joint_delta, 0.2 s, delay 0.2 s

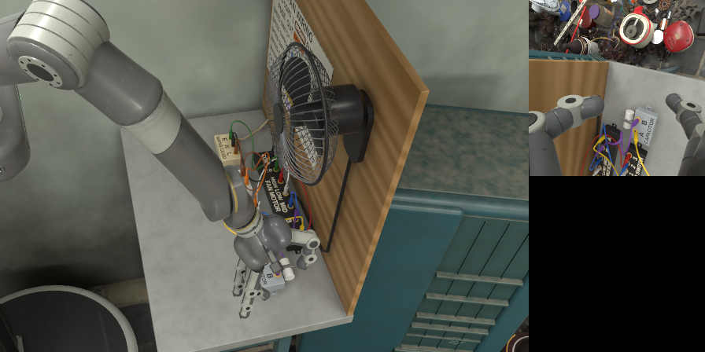R joints 57 52 24 108 36 -13 105, 602 -365 187, 50 -21 -84, -86 -1 -51, 80, tips 0 -27 158, 30 125 157, 0 76 178, -30 124 158. Torso joints 958. Base. Camera 222 -960 1211, 30 62 -73, 93 -37 7

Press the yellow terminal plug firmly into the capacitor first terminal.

R435450453579506452465483t500499499m500481500r500501499
